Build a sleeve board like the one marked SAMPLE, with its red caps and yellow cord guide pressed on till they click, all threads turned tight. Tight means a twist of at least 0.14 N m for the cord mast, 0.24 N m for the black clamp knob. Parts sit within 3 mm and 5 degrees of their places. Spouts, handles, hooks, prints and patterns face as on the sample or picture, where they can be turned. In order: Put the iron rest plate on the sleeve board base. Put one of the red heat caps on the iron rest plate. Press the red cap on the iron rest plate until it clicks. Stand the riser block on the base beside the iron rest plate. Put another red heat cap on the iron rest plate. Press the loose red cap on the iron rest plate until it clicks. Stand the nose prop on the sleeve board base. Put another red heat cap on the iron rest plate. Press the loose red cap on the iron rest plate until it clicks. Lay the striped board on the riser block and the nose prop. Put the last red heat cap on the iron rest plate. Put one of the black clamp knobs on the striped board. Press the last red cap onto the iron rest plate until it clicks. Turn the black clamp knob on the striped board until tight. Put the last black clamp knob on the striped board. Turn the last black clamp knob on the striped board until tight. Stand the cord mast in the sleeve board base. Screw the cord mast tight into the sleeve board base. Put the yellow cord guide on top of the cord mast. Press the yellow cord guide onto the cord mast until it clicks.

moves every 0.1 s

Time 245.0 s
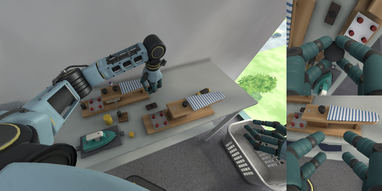C552 R594604295461553575589500546026t519479631i519521631m481521631r481479631e618542184 L509616353499600500572501430003t519509631i519489631m481489631r481511631e443578322 E523552

L561508476500496499500
L559508475500496499500
L551509476500496499500
L541509478500497498500
L526508484501498499500
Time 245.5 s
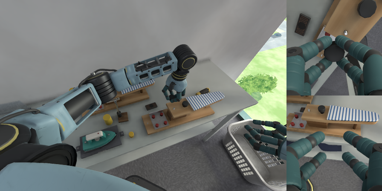C552 R594604295461553575589500546026t519479631i519521631m481521631r481479631e617542184 L536621342499600499576500435003t519509631i519489631m481489631r481511631e464579319 E523552

L515506489501499499500
L506503495
hold
hold
hold
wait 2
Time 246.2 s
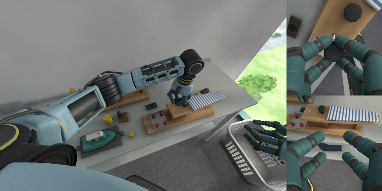C552 R594604295461553575589500546026t519479631i519521631m481521631r481479631e617542184 L541622340500600500577500436003t519509631i519489631m481489631r481511631e468579318 E523552

R497499500 L497500500
L496500500
hold
hold
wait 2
R499496499 L499496500e500493502
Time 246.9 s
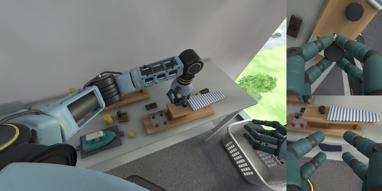C552 R594604295461553575589500546026t519479631i519521631m481521631r481479631e618542184 L540622340500600500577500436003t519509631i519489631m481489631r481511631e467580318 E523552

R498490499e500491501 L499490500e500488502
R498481499e500484500 L498481500e500481501
R498473499e500477500 L498473499e501476500
R499467499e500473500 L498468499e501472500
R499470499e500473501 L499470499e501472500
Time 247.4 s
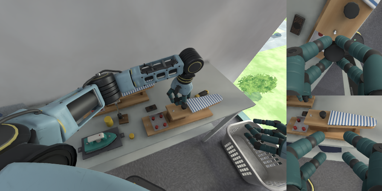C552 R594602295461553575589500546026t519479631i519521631m481521631r481479631e617541184 L540621340500600500577500436003t519509631i519489631m481489631r481511631e467578319 E523552

R499474499e501475501 L499473499e501474500
R498475500e501477501 L499475500e501475500
R498476500e501478501 L499476500e501476500
R498476499e501478501 L498477500e501477500
R498477499e501478501 L498477499e501477499
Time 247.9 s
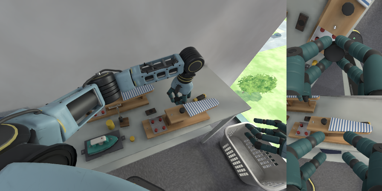C552 R594602295461553575589500546026t519479631i519521631m481521631r481479631e617540184 L540620340500600500577500436003t519509631i519489631m481489631r481511631e467578319 E523552

R499479499e502478502 L498479499e500476499
R499484499e502483503 L499484499e501480499
R499492499e502491502
Re501497502
hold
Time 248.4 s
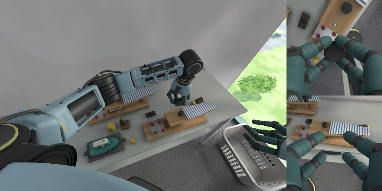C552 R594604295461553575589500546026t519479631i519521631m481521631r481479631e618542184 L540623340500600500577500436003t519509631i519489631m481489631r481511631e467579318 E523552

hold
hold
L498499499
L498501499
L498506499
L498515499499499500500
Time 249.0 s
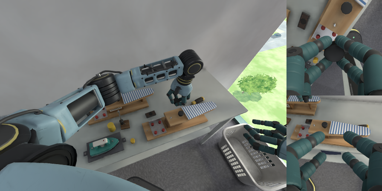C552 R594604295461553575589500546026t519479631i519521631m481521631r481479631e618541184 L540623340500600500577500436003t519509631i519489631m481489631r481511631e467579318 E523552

L498530499
L498545499
L498557499
L498559498
L498554498500500499500
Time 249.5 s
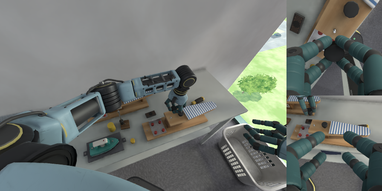C552 R594604295461553575589500546026t519479631i519521631m481521631r481479631e618541184 L540642340500600499577500437003t519509631i519489631m481489631r481511631e468586314 E523552

L498542498
L499528499
L499515500
hold
L498502499
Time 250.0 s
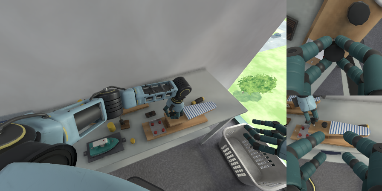C552 R594604295461553575589500546026t519479631i519521631m481521631r481479631e617541184 L540655340500600499577499437003t519509631i519489631m481489631r481511631e469589311 E523552

L498500499
hold
hold
L499500500
L499502499
L499504499
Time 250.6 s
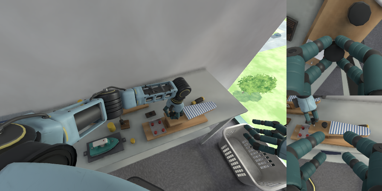C552 R594604295461553575589500546026t519479631i519521631m481521631r481479631e618541184 L540656340500600499577499437003t519509631i519489631m481489631r481511631e469590311 E523552

L499505499
L499505499
L499505499
L499505499
L499505500
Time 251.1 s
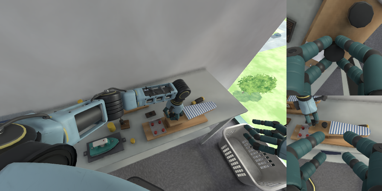C552 R594604295461553575589500546026t519479631i519521631m481521631r481479631e618541184 L540658339500600499577499437003t519509631i519489631m481489631r481511631e470590310 E523552

L498504500
hold
hold
hold
L499500499500517500500e502495503
L499501499500536500500
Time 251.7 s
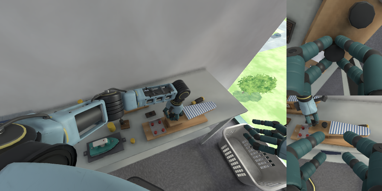C552 R594604295461553575589500546026t519479631i519521631m481521631r481479631e618541185 L540659340500600499575499434003t520508631i519489630m481490631r481511631e470590311 E523552

L498500499500555500500
L498500499500564500500
L498500499500569500500
L498501499500571500500e501492504
L498501499500571499500
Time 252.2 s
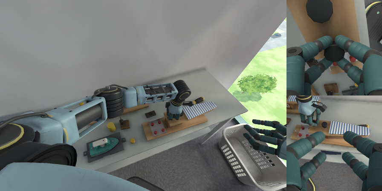C552 R594604295461553575589500546026t519479631i519521631m481521631r481479631e617541184 L540659339499600499492499400003t520508630i519489630m481490631r481511631e470587312 E523552

L498500500500571499500
L498500500500571500500
L498500500500571500500e501492504
L497501500501571500500
L497501500500571500500
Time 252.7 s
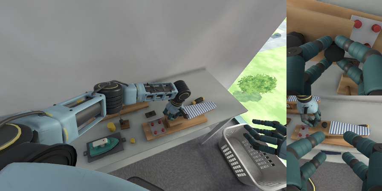C552 R594604295461553575589500546026t519479631i519521631m481521631r481479631e617541185 L540659340500600500409500460003t520508630i519489630m481490631r481511631e470584315 E523552

L497500500500571500500
L498500500500571500500
L498501500500570500500e501493502
L498501500501570500500
L498500501501571500500
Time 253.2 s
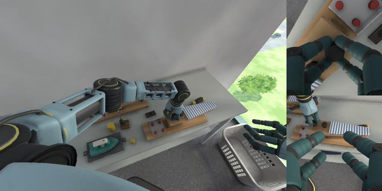C552 R594604295461553575589500546026t519479631i519521631m481521631r481479631e617541185 L540659340500600501414500552002t520508630i519489630m481490631r481511631e470582316 E523552

L498501501501571500500
L498501501500571500500
L498501501500571500500e503494502
L498501501500571500500
L498500500501570500500
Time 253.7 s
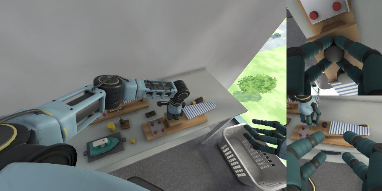C552 R594603295461553576589500546026t519479631i519521631m481521631r481479631e618541185 L540659340501600500515500599002t520508630i519489630m481490631r481511631e470580317 E523552

L499500500501565499500
L499501500501556499500
L499501500500537500500
L498500500500518500500
hold
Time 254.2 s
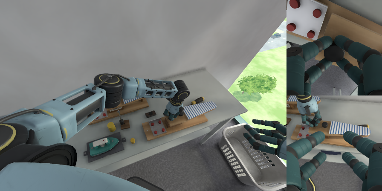C552 R594603295461553575589500546026t519479631i519521631m481521631r481479631e618541185 L540659340501600499577500564002t520508630i519489630m481490631r481511631e470579318 E523552

hold
hold
L498499500500500500500m500513494
L498498500501497501500t499498498i500506497m500508496r500493497
L499498500501481501500t499506500i500498500m500498499r500502499
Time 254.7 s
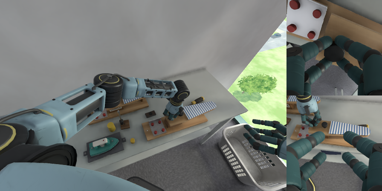C552 R594603295461553575589500546026t519479631i519521631m481521631r481479631e617541184 L540659340500600500577500564003t519509630i519489630m481489631r481512631e470579317 E523552

L499498500500463501500t499511501i500492501m500492500r500507500e504500498
L499498500500445500500t499510501i500491501m500491500r500508500
L498498500500434500500t499508501i500491501m500492500r500509501
L498499499500429500500t500503500i500495500r500505501e501503498
L499499499499428500500i500498500m500499500r500501500
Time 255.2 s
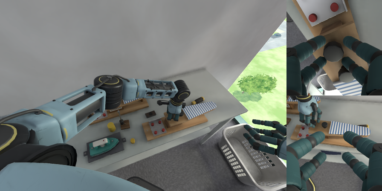C552 R594604295461553575589500546026t519479631i519521631m481521631r481479631e618541184 L540659340500600500500500600024t518520631i519480631m481479631r481520631e470580317 E523552

L499500499499428500500
L499500499500427500500i500501500
L498500499500427500500e501504499
L498499500500427500500
L498499499499428500500
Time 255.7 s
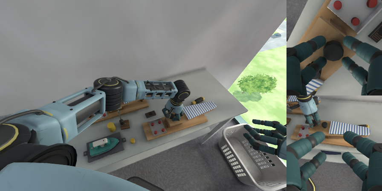C552 R594604295461553575589500546026t519479631i519521631m481521631r481479631e618541184 L540659340500600500411500546023t519520631i519480631m481480631r481520631e470581316 E523552

L499499499499428500500
L499500499500428500500
L499500499500428500500e500505497
L498500499500428500500
L498499500500427500500
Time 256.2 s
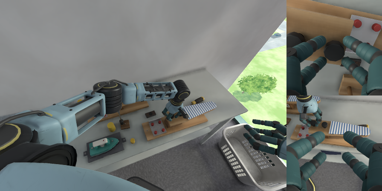C552 R594603295461553575589500546026t519479631i519521631m481521631r481479631e617541184 L540659340500600499418500443023t519520631i519481631m481480631r481520631e470584315 E523552

L498499500500427500500
L499499499500427500500e501505496
L499499499500428500500
L499499499500428500500
L499500499500428500500
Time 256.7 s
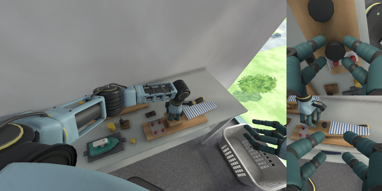C552 R594604295461553575589500546026t519479631i519521631m481521631r481479631e618541184 L540659340500600500514500401023t519520631i519481631m481480631r481520631e469587313 E523552

L498500499500429500500
L498500499500434500500e501506496
L499499499500442500500t500495500i500505500m500505500r500496500
L499500499500462500500
L499500499500484500500t500495500i500505500m500505500r500496500
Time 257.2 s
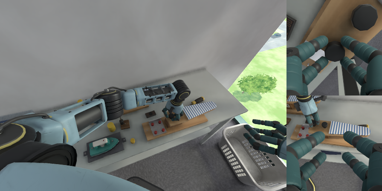C552 R594603295461553575589500546026t519479631i519521631m481521631r481479631e618541184 L540659340500600500583499444016t519516631i519484631m481484631r481517631e470590311 E523552

L498501499500512500500t500495500i500505500m500505500r500496500
L498500500501534499500t500495500i500505500m500505500r500496500
L498500500501552499500t500497500i500505500m500505500r500496500
L498499500501562499500t500501500i500506500m500501500r500501500
L498500500500568500500t500498499i500502499m500502499r500498499e502490505
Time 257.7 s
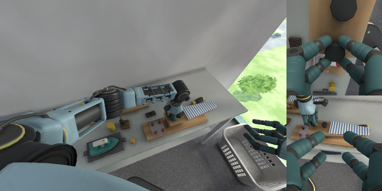C552 R594603295461553575589500546026t519479631i519521631m481521631r481479631e617541184 L540659340501600500536500407008t519513631i519489632m481488631r481515631e469589312 E523552

L499500499500569500500t500495498i500506497m500506497r500493497
L498500499500569500500t500491497i500510495m500511496r500488496
L498499499500569500500t499490496i500513494m500512495r500486495
L498499500501569500500t499492497m500512495
L498499500501570500500i500513494e503491504
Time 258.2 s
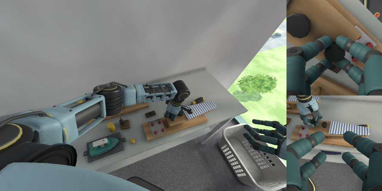C552 R594604295461553575589500546026t519479631i519521631m481521631r481479631e617541184 L540659340501600500437500422004t519510630i519490631m481490630r481512630e469586314 E523552

L498499500500570500500r500489496
L498499500500569500500
L498499500500569500500
L498499500500569499500
L498499500500569500500
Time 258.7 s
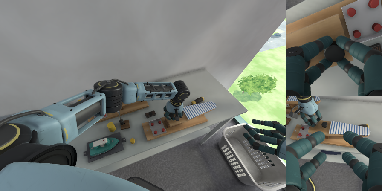C552 R594604295461553575589500546026t519479631i519521631m481521631r481479631e617541184 L540659339500600499401501516004t519510630i519490631m481490630r481512631e470583315 E523552

L498499501500569500500e503492503
L498499501501569500500
L498499501501570499500
L498499501501570500500
L498499501500569500500
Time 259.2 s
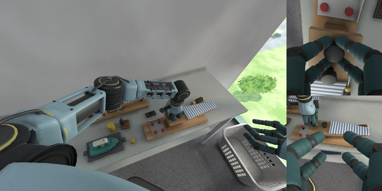C552 R594603295461553575589500546026t519479631i519521631m481521631r481479631e617541185 L540659340500600500464500593003t519509630i519490631m481489631r481512630e470581317 E523552

L498499500500569500500
L498499500500569500500e503493502
L498499500501569499500
L498499500501568499500
L498499500501564499500
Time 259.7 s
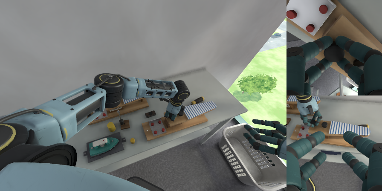C552 R594603295461553575589500546026t519479631i519521631m481521631r481479631e617541184 L540659340500600500554500584003t519509630i519490631m481490631r481512631e470579317 E523552

L499499500501555500500
L499499500500537500500
hold
hold
hold
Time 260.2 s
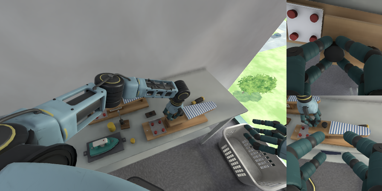C552 R594603295461553575589500546026t519479631i519521631m481521631r481479631e617541184 L540659340500600500589500546003t519509630i519490631m481490631r481512631e471578317 E523552

hold
L498498500501500500500t500497499i500507498m500506498r500495498
L498496500501497500500t500499500i500501500m500501500r500501500
L498496500501482500500t500502500i500498500m500498500r500502500
L498497500500464500500t500504500i500496500m500496500r500504500e502498500
L498497500500446500500t500508499i500492499m500493499r500507499
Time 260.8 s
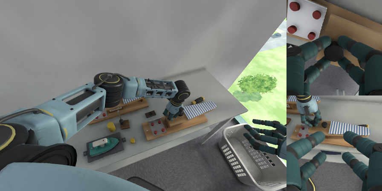C552 R594603295461553575589500546026t519479631i519521631m481521631r481479631e617541184 L540659340500600500574500568009t519513631i519487631m481485631r481514631e470578317 E523552

L498498500500436500500t499509500i500491499m500493499r500509500
L499499499499431500500t499506500i500494500m500493499r500506500
L499500499499429500500m500497500r500501500
L499500499499429500500m500500501r500499500e502504497
L499499499500429500500
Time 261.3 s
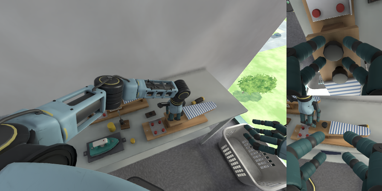C552 R594604295461553575589500546026t519479631i519521631m481521631r481479631e618541184 L540659340500600499479501598024t518520631i519480631m481479631r481520631e470580316 E523552

L499499499500429500500i500501500m500501500
L498500499500429500500
L498500499499429500500e500504498
L498499500499429500500
L499499500499429500500
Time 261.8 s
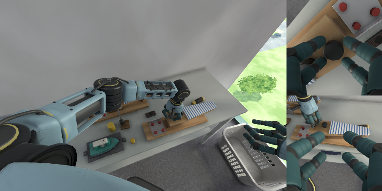C552 R594604295461553575589500546026t519479631i519521631m481521631r481479631e618541184 L540659340500600499408501538023t518520631i519481631m481480631r481520631e470582316 E523552

L499499499500428500500
L498500499500429500500
L498499499500429500500e499505498
L498500499499429500500
L499499499500429500500
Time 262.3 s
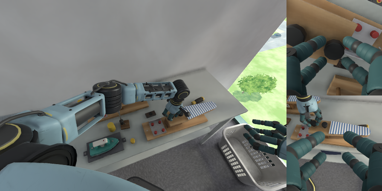C552 R594604295461553575589500546026t519479631i519521631m481521631r481479631e618541184 L540659340501600499430500429023t518520631i519481631m481480631r481520631e469584315 E523552

L499499499500429500500
L499500499500429500500e500506497
L498500500500428500500
L498500499500428500500
L498499499500429500500
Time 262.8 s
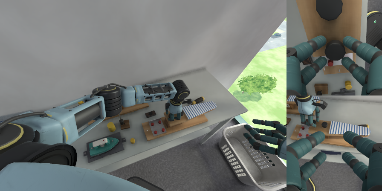C552 R594603295461553575589500546026t519479631i519521631m481521631r481479631e617541184 L540658340501600500519500402023t518520631i519481631m481480631r481520631e469587313 E523552

L499499499500430500500
L499499499500435500500e503505495
L499499499500443500500t500496500i500505500m500504500r500496500
L499500499500463500500
L499501499500484500500i500505500m500504500
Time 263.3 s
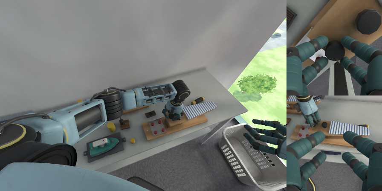C552 R594603295461553575589500546026t519479631i519521631m481521631r481479631e617541184 L540658340501600500589500455017t518517631i519484631m481482631r481517631e469590311 E523552

L499501500500513500500t500496500i500505500m500504500r500496500
L499500500500535499500t500496500i500505500m500504500r500496500
L498499500501554499500i500505500m500504500
L498499499501564499500t500496500i500505500m500504500r500501500e499491507
L498499499501570500500t500501500i500503500m500499500
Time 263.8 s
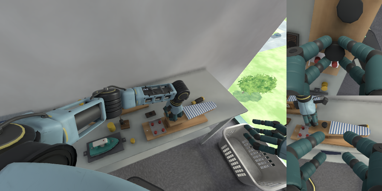C552 R594603295461553575589500546026t519479631i519521631m481521631r481479631e617541184 L540659340501600500547500412007t518512631i519489632m481487631r481515631e469589312 E523552

L498499500500571500500t500498499i500505497m500504498r500495498
L498500499500571500500t500495497i500510495m500509496r500489496
L498500499500571500500t500492497i500513494m500512495r500486495
L498499499500571500500r500488496
L498499500500571500500e503491503
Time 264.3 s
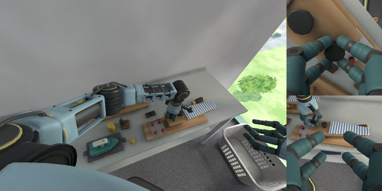C552 R594604295461553575589500546026t519479631i519521631m481521631r481479631e617541184 L540659340501600499454500411004t519511630i519490631m481490630r481512630e469586314 E523552

L498499500500571500500r500490496
L498499500500572499500
L497499500500572499500i500512494
L497499500501572499500
L498499500501571500500e504492503
